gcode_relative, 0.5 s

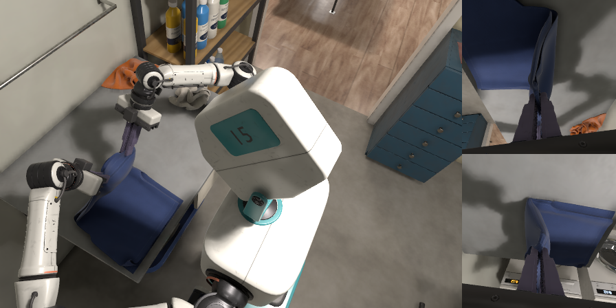R 520 -56 350, 8 49 -87, -100 9 -4, 7. L 517 59 349, 8 -49 -87, 99 10 4, 8. Base. Camera 60 325 1201, 17 -53 -83, -88 -46 12

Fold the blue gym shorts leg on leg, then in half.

T1 G91 G1 X-11.2 Y0.5 Z-4.4 A-0.6 B-1.3 C0.5 S7.2
T2 G91 G1 X-10.2 Y1.6 Z-3.9 A0.3 B-1.0 C-0.5 S7.4
